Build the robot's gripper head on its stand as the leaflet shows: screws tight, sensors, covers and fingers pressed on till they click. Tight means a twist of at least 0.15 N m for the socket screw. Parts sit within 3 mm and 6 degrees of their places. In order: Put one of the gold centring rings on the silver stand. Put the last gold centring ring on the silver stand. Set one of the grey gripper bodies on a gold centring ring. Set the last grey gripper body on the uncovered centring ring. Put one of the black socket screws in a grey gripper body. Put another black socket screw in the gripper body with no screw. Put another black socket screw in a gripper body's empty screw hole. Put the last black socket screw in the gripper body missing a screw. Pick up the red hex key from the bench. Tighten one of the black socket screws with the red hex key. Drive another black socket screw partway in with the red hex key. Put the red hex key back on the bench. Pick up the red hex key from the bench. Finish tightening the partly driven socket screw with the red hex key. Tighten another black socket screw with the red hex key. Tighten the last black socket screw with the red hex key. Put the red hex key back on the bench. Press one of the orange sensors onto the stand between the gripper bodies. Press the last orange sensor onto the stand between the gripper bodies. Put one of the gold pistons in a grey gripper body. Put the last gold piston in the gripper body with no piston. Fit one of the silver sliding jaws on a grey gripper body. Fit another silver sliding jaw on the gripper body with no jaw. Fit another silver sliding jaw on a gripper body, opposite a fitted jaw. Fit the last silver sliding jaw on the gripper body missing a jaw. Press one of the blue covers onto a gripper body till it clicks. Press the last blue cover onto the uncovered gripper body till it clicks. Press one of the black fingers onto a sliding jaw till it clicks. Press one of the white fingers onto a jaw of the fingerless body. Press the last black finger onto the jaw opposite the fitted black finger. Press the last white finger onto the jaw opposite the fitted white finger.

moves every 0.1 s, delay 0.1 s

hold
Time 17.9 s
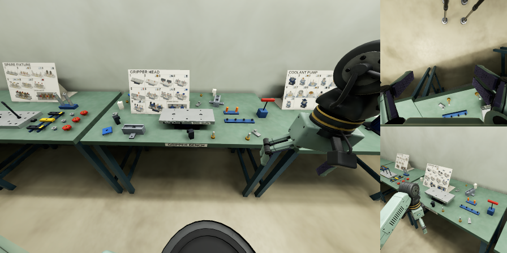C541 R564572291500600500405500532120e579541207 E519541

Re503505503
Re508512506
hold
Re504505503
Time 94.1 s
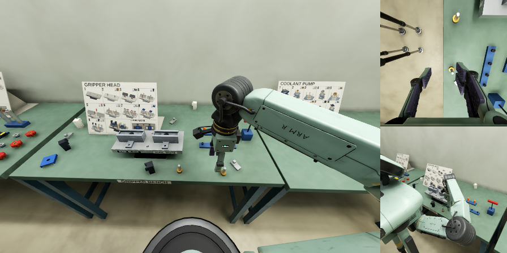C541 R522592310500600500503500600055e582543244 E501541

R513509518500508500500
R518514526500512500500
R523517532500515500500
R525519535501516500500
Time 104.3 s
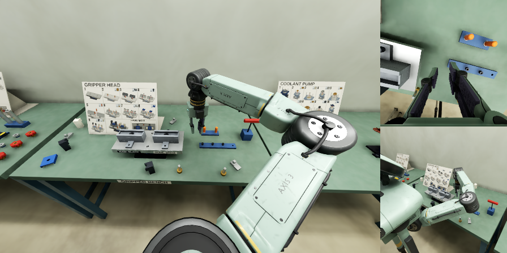C541 R509605361500600500597500523025e568550293 E501541

R538527496
R533524496
R522516498
R513509499
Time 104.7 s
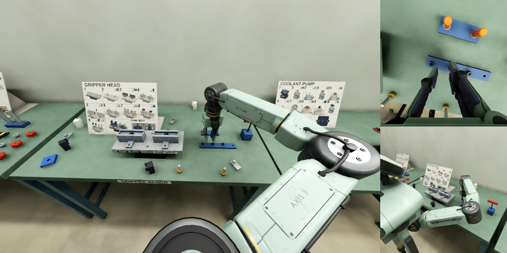C541 R526617359500600500597500523025e576557283 E501541

R506504500
R501501500500500500500
hold
hold
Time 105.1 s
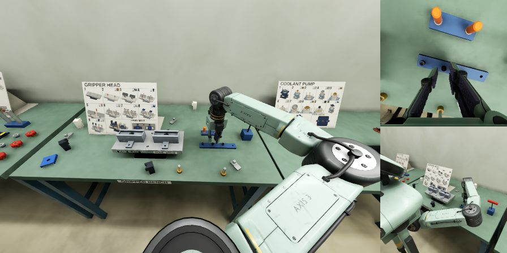C541 R529619359500600500597500523025e577558282 E501541

R500504500
R500508500
R499510500
R499508500
R500507500
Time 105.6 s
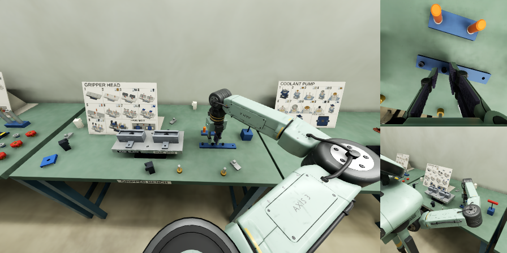C541 R528622359500600500597500523025e577559283 E501541

R501507500
R500505499
hold
R500500500
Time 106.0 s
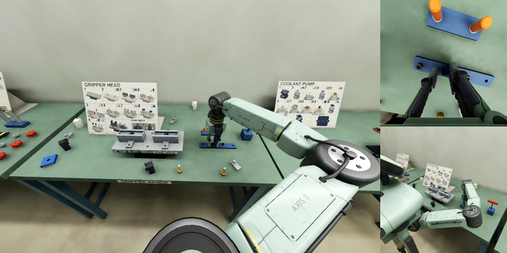C541 R528624359500600500597500523025e577560283 E501541

R500500500500500500475
R500500500
hold
hold
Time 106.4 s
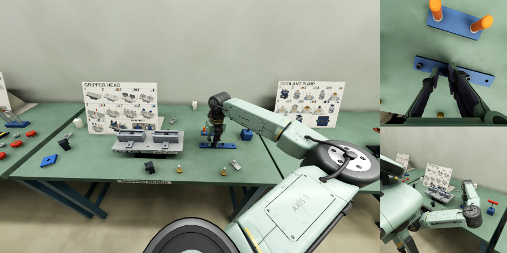C541 R528625359500600500597500523017e577560283 E501541

hold
hold
hold
hold
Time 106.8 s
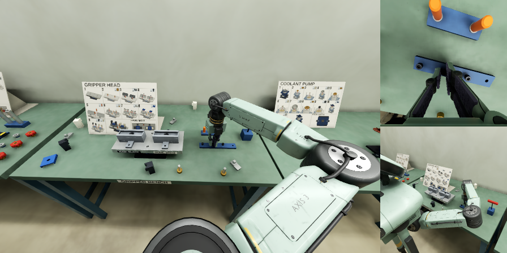C541 R528625359500600500597500523011e577560283 E501541

R500498500
R500487500
R500478500
R500483500
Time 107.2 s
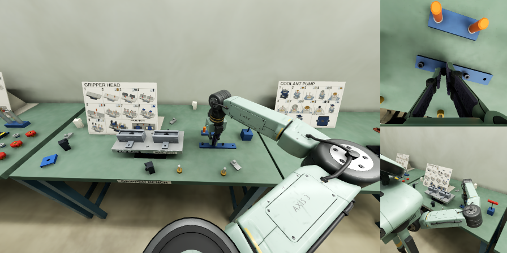C541 R528621359500600500597500523010e577559282 E501541

R500493500
hold
hold
R495497501
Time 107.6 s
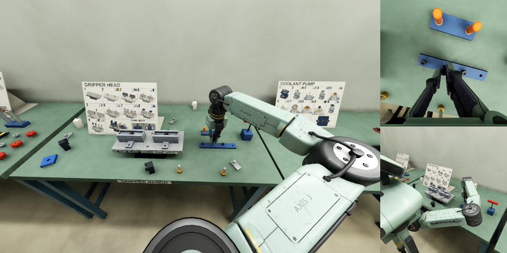C541 R528618359500600500597500523010e576557282 E501541

R489493501e497500506
R479486502
R471481502500500501500
R463475503
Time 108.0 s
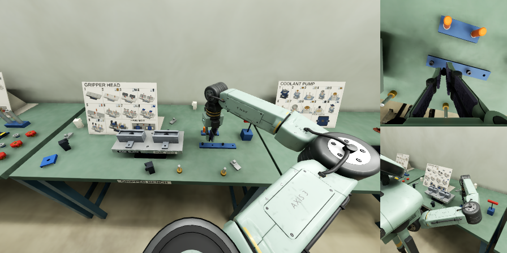C541 R522614359500600500597500523010e575556285 E501541

R459473503499500501500
R457472503
R458473503
R457472503500500501500
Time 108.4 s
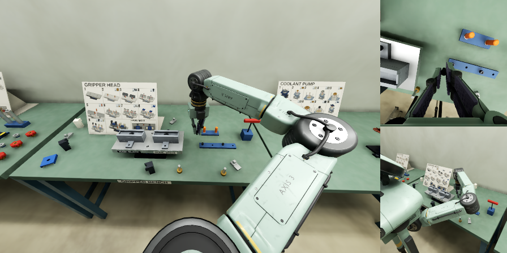C541 R504602361499600499597501523010e567550293 E501541

R457475503500500502500
R455482503
R453488503
R451494504500500501500
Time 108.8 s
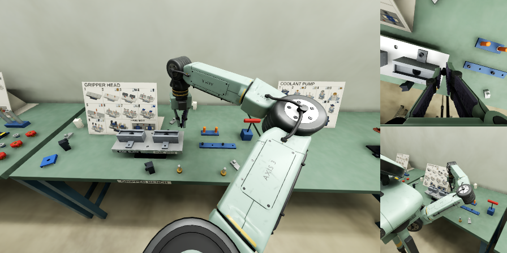C541 R483592362498600499597503523010e553543305 E501541

R450499504500500502500
R450503503
R449503503500500501500
R448503504500500501500
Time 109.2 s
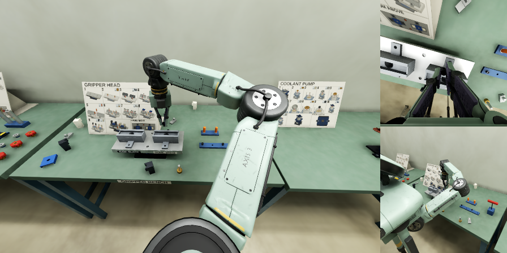C541 R463592364496600498597504523010e542542312 E501541

R450504504500500502500
R449504504
R451505504
R457505503500500501500
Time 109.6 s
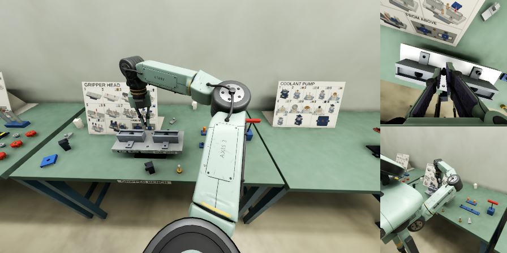C541 R442594365495600498597506523010e525543321 E501541

R465506502
R477505502
R488504501501500501500
R496502501
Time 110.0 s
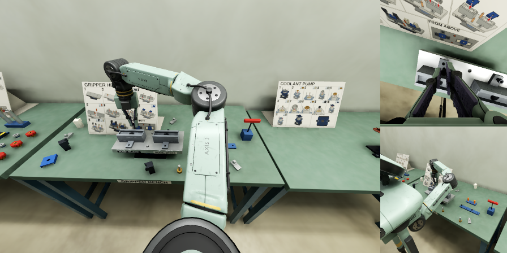C541 R429596366494600497597506523010e511545325 E501541

hold
hold
hold
R500505499501500498500
R499511499501500496500
